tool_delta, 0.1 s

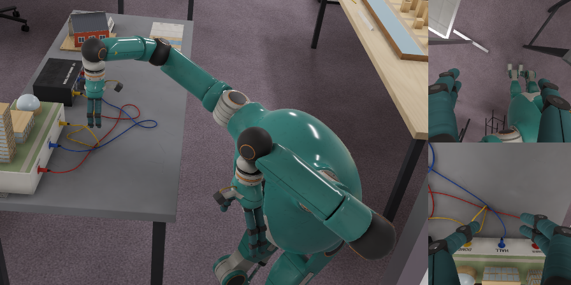R -286 913 1379, 0 100 1, 8 1 -100, 65, tips 0 -42 142, 12 41 142, -12 41 143. L 140 830 848, 0 100 0, -48 0 88, 126, tips 0 75 145, 12 -74 147, -12 -74 147. Base. Camera 1951, 6 58 82, 100 -10 0

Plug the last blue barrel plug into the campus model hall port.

done
